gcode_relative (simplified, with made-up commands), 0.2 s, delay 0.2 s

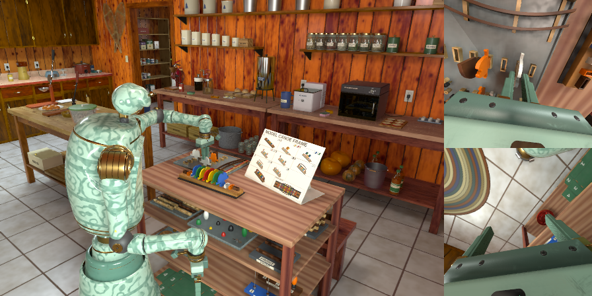R 372 -295 617, 0 0 -100, 0 100 0, 110. L 485 425 876, 0 0 -100, -74 -67 0, 16. Base. Camera 307 -1350 1569, 15 93 -34, 99 -15 0

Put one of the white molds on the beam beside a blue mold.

T2 G91 G1 X-0.3 Y0.2 Z-0.9
